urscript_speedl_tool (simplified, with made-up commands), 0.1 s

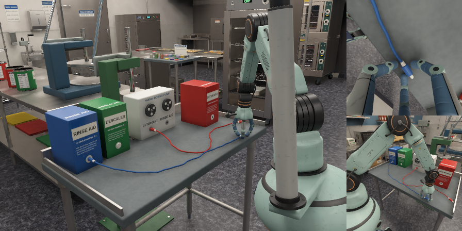R 332 561 1316, -1 100 0, 21 0 98, 32, tips 0 -24 147, 21 12 147, -21 12 146. Base. Camera 576, -1 32 95, 100 3 0

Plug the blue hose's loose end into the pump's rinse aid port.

speedl(in_tool([0.000, 0.000, 0.000, 0.00, 0.00, 0.00]), a=5)
rq_move(201)
set_thumb([0.000, 0.026, -0.001])
set_index([-0.020, -0.010, -0.001])
set_middle([0.026, -0.017, -0.006])
set_base([0.000, 0.000, 0.00])
